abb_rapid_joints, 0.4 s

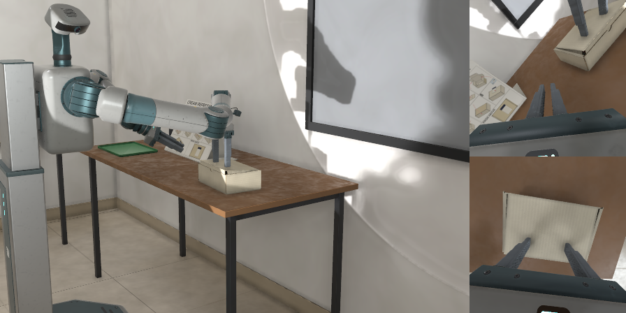R joints 76 17 -74 82 74 -99 62, 667 -51 105, 0 0 -100, 1 -100 0, 90. L joints 90 55 -123 137 0 -65 69, 602 216 124, 83 -21 -53, -47 -76 -45, 16. Torso joints 663. Base. Camera -472 -2203 652, 48 85 -21, 87 -49 0
T_ROB_R: MoveAbsJ [75.7,16.7,-74.4,82.1,74.4,-98.8,61.7], vmax, fine, tool0;
T_ROB_R: g_MoveTo 90.3;
T_ROB_L: MoveAbsJ [90.0,54.8,-122.9,137.0,0.5,-65.0,69.3], vmax, fine, tool0;
T_ROB_L: g_MoveTo 15.6;
Set_torso [662.6];
Set_base [0.0,0.0,0.0];

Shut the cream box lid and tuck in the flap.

T_ROB_R: MoveAbsJ [75.0,17.0,-74.2,81.5,74.5,-97.8,60.9], vmax, fine, tool0;
T_ROB_R: g_MoveTo 90.4;
T_ROB_L: MoveAbsJ [90.1,68.1,-123.3,131.3,-3.0,-55.7,51.3], vmax, fine, tool0;
T_ROB_L: g_MoveTo 20.6;
